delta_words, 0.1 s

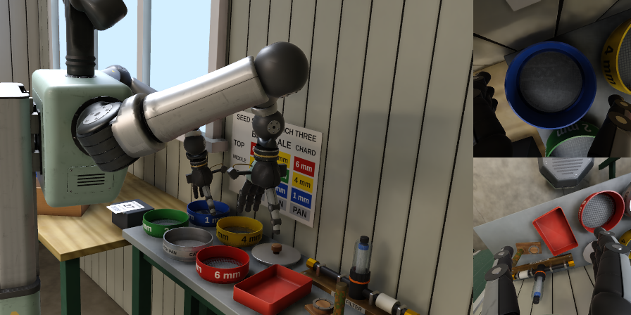R 90 480 1239, 0 100 0, -43 0 90, 126, tips 0 -75 145, 23 74 147, 0 74 147, -23 74 147. L -64 664 1794, 23 97 6, 26 0 -97, 126, tips 0 97 130, 23 -95 133, 0 -95 133, -23 -95 133. Base. Camera 720, 2 26 97, 100 -6 0

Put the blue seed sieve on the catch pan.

R right 0 L down 14 away 1 tipaway 0t500489509i500511508m500511508r500511508 B500500500
